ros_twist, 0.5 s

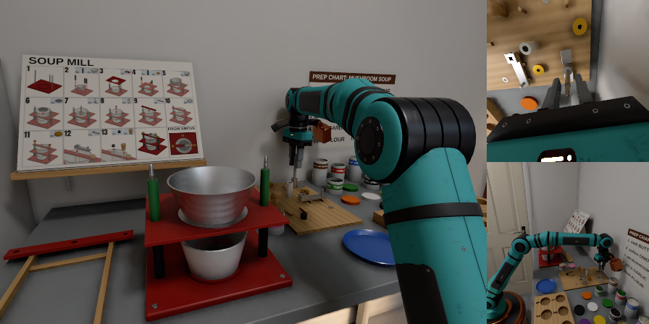R 930 -90 103, 0 0 -100, 96 27 0, 28. Base. Camera 65 265 353, 95 -18 -26, -18 -98 1

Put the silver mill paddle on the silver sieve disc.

twist: {linear: {x: -0.001, y: 0.000, z: -0.011}, angular: {x: 0.00, y: 0.00, z: -0.01}}
gripper: {position: 0.028}
cmd_vel: {linear: {x: 0.000, y: 0.000}, angular: {z: 0.000}}
